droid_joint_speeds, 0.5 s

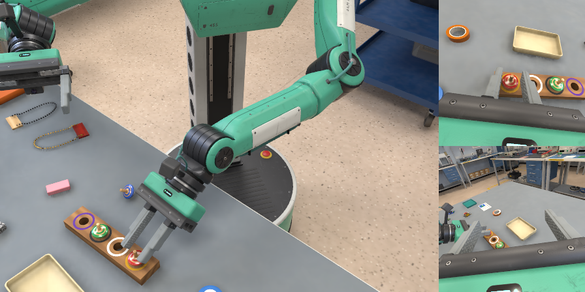R joints -41 59 49 138 35 -39 -141, 490 -494 231, 98 -4 -19, -4 -100 1, 110. L joints 64 -16 -72 54 -134 37 11, 679 -361 51, 44 -72 -53, -85 -52 0, 32. Torso joints 608. Camera 1121 -348 680, -70 21 -68, 27 96 1

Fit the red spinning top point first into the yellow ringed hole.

[0.00, 0.00, 0.00, 0.00, 0.00, 0.00, 0.00, 0.00, 0.03, 0.19, 0.04, 0.42, -0.08, 0.23, 0.19, 0.46, 0.000]
